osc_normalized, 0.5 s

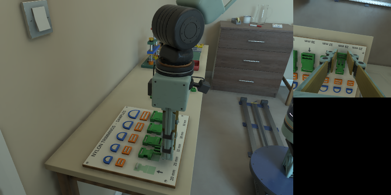R 676 670 57, 0 0 -100, -1 100 0, 33. Camera 605 1147 484, 24 -84 -48, -96 -28 1

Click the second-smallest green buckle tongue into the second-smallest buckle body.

[-0.007, 0.005, -0.036, 0.000, 0.000, 0.000, 0.72]
